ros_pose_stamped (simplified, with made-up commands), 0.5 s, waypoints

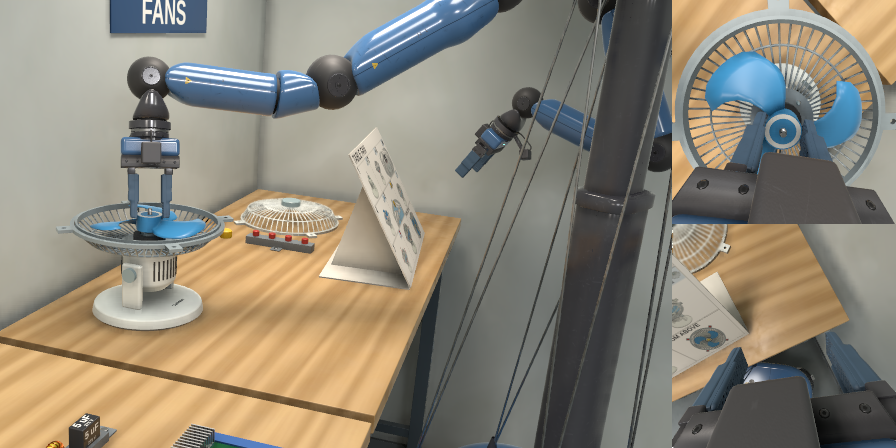R 334 -151 1026, 54 14 -83, 25 -97 0, 94. L 337 784 1032, -22 12 -97, 47 88 0, 42. Base. Camera -727 1434 1376, 67 -69 -27, -70 -71 8
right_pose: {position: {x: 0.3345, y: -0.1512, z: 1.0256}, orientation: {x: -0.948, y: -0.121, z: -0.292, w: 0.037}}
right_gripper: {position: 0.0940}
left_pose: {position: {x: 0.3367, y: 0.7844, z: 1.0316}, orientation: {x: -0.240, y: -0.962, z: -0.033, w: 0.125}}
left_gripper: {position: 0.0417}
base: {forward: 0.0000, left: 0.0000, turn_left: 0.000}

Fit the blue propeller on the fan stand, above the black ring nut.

right_pose: {position: {x: 0.3344, y: -0.1511, z: 1.0261}, orientation: {x: -0.950, y: -0.117, z: -0.288, w: 0.038}}
left_pose: {position: {x: 0.3367, y: 0.7846, z: 1.0302}, orientation: {x: -0.236, y: -0.963, z: -0.033, w: 0.125}}
left_gripper: {position: 0.0578}
base: {forward: -0.0003, left: -0.0004, turn_left: 0.000}
